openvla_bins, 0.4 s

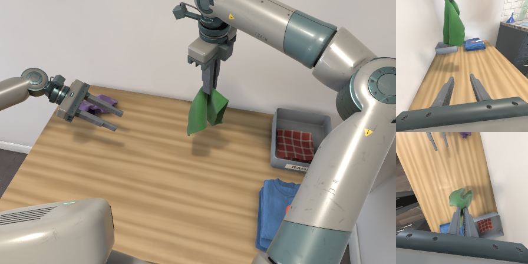R 31 -120 783, -2 56 83, 60 -66 46, 10. L -268 -39 967, 85 42 32, -18 80 -58, 49. Base. Camera 961, 2 -58 -81

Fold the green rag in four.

97 135 116 126 94 82 10 150 141 118 122 157 107 98 128 128 128
